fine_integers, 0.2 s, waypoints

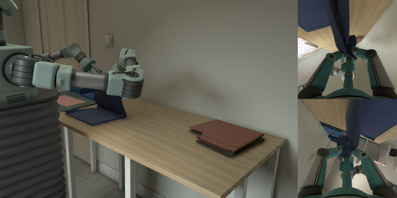R 564 -61 215, 25 73 -64, -94 33 1, 1, tips 0 -14 146, 2 4 147, -7 2 148. L 565 63 216, 25 -73 -64, 94 33 -1, 3, tips 0 14 147, -3 -4 144, -10 1 149. Base. Camera -374 -1181 519, 71 65 -27, 68 -73 1
56424,-6134,21506,-13549,19229,6475,143,0,-1409,14572,200,419,14690,-710,211,14828,56470,6321,21634,13609,19210,-6489,314,0,1387,14667,-333,-375,14369,-977,104,14877,0,0,0

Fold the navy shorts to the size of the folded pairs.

56771,-6245,21289,-13521,19311,6472,4042,0,1332,12730,-3104,-1840,11182,3132,-1820,11153,56809,6382,21363,13589,19292,-6496,4169,0,-1662,12595,-2934,1725,11396,3150,1819,11059,-2217,0,0
